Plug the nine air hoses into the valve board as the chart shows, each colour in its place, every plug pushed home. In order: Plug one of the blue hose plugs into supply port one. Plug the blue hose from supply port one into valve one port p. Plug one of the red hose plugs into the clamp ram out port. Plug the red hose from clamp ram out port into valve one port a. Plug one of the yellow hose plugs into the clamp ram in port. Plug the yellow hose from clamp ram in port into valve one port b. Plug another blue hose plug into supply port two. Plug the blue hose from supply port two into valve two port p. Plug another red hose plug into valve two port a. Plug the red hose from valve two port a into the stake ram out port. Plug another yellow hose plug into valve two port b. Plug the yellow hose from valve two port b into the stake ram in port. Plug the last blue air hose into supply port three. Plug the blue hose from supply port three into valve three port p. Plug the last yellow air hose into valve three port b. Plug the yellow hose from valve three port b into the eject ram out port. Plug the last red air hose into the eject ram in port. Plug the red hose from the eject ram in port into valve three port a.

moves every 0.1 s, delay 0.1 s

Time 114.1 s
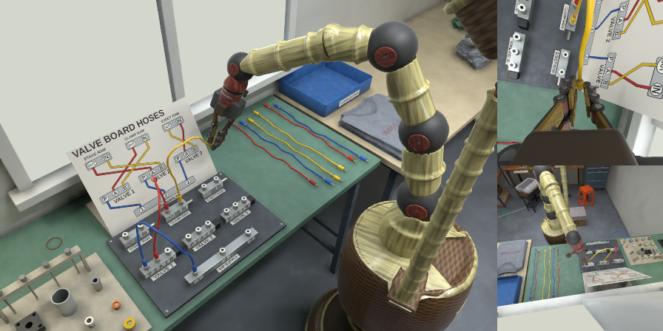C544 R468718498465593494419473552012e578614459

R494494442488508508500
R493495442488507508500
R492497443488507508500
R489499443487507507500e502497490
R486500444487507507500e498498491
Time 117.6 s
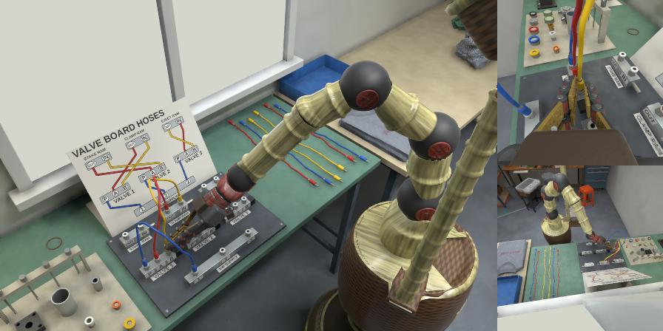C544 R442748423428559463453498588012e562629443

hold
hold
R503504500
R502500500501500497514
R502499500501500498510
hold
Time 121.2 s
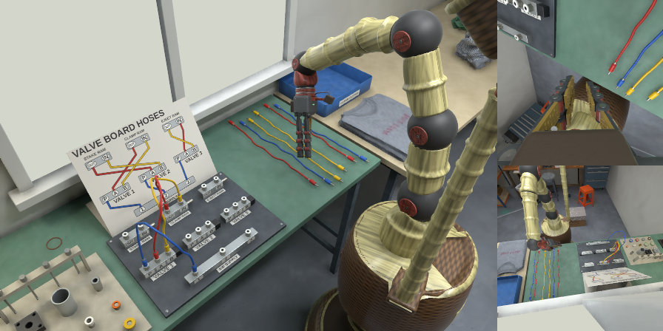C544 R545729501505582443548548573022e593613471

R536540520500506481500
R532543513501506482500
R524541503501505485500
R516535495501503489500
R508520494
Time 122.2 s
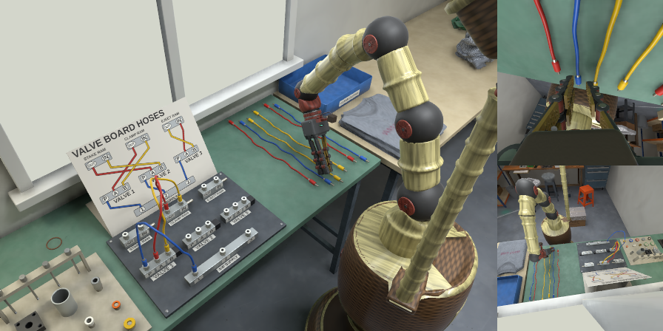C544 R564756509526576441571527565022e583625490

R501501497
R502507493
R503511490500499500500
R504511490e495502505
R504508492e496501504
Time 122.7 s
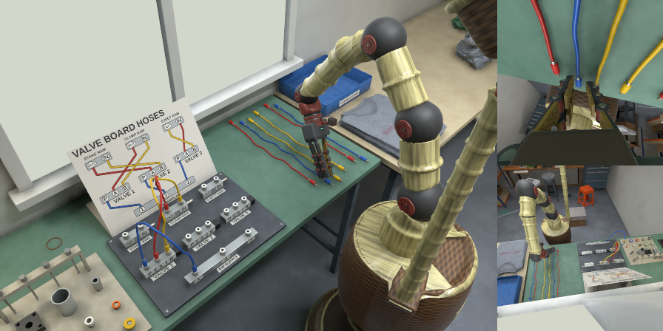C544 R564759506526576440571527565022e583626491

R503504494e497501504
R502502496
R502502496500500500478
hold
hold
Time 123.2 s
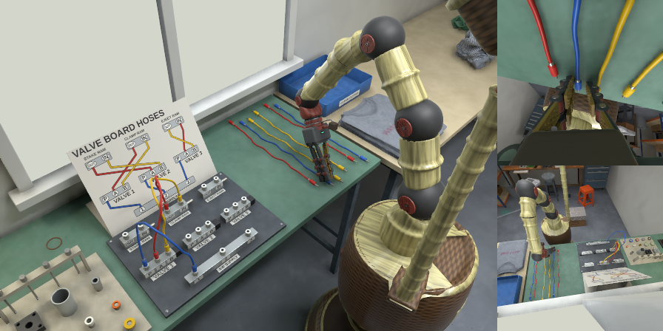C544 R565761505527576441570527566022e582625491

hold
R501502496
hold
hold
hold
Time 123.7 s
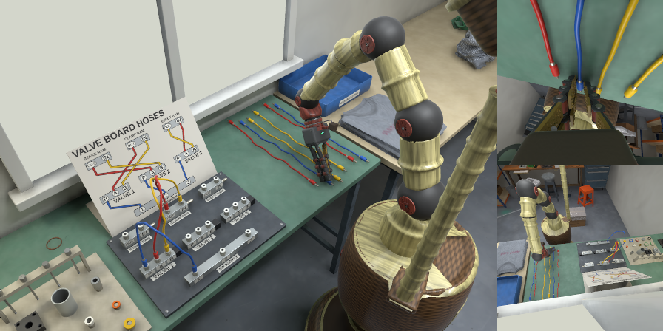C544 R565761504526576441570527566013e582625491

hold
hold
hold
hold
R502485497500499502500e508496488
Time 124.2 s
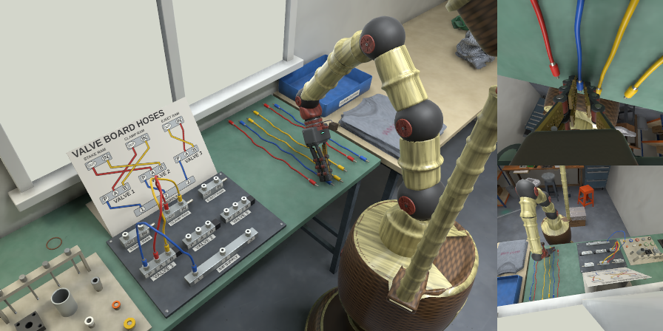C544 R565761504526576440570528566012e582625491

R502468494500498506500
R498454488501496512500
R494449482500494517500
R488453474500493519500
R484459468500492519500
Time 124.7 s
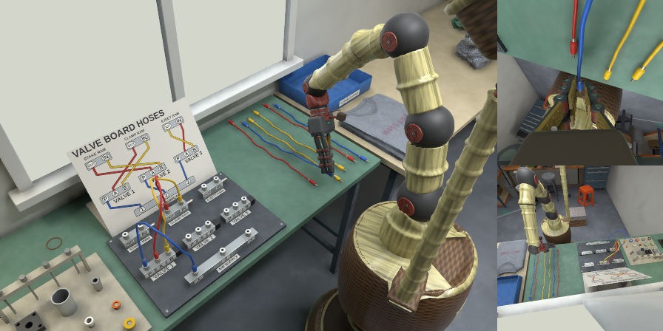C544 R564745500517580443561537570012e592616476

R480467462501492519500
R477473459501492519500
R476479456501493519500
R474483455501493519500
R473487455502493519500
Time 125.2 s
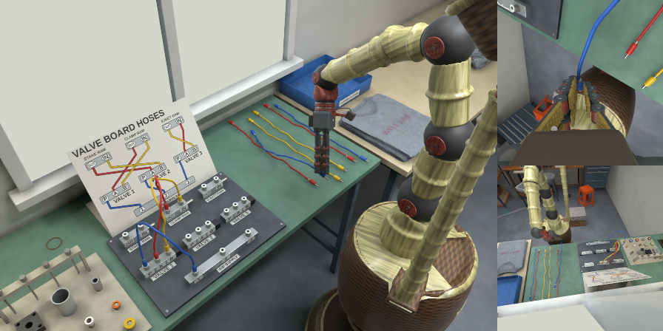C544 R553729481497584446535551578012e606608452

R471490455503492520500
R470492455504492520500
R469493456504493520500
R467493458504493519500
R465493461505492519500
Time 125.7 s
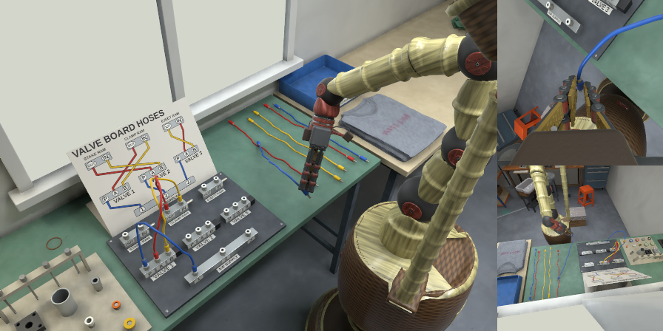C544 R538725457477584451506552585012e619607436

R462494464506492519500
R460494466506493520500
R458494469506493520500
R456495472507493519500
R453498476507494519500
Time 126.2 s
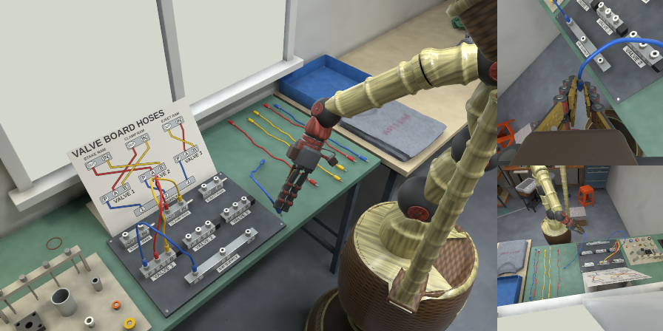C544 R518723439457579456479539590012e625608435

R450501480508494519500
R451508482508494519500e467505510
R454515483509494518500
R461525485509495517500
R469530488509496516500
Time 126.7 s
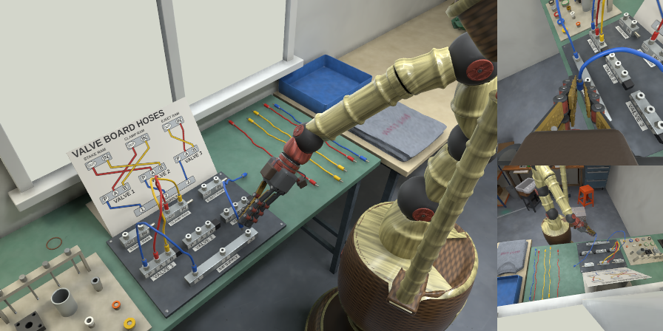C544 R492727428439569461460516590012e612610439

R481532492506498512500
R490528496503499506500
R497516499
R500505500501500501500
hold
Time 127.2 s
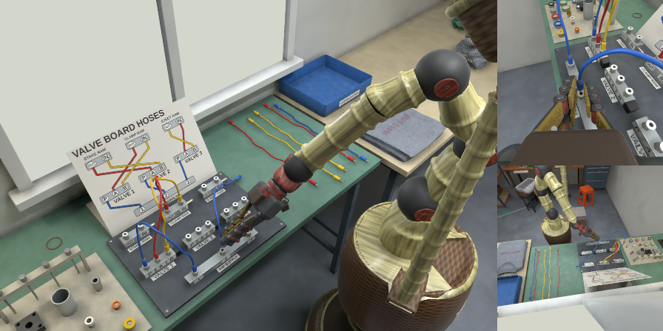C544 R482741424430562463454501589012e600621440

hold
hold
hold
hold
hold
